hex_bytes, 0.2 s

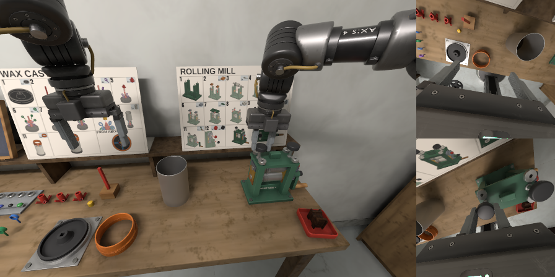R 170 280 413, 0 100 0, 100 0 -6, 36. L -268 206 322, 0 100 0, 100 0 10, 110. Base. Camera 498, 0 52 85, 100 0 0

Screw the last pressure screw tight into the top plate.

800800800800800800C3E800800800800800800000800800800
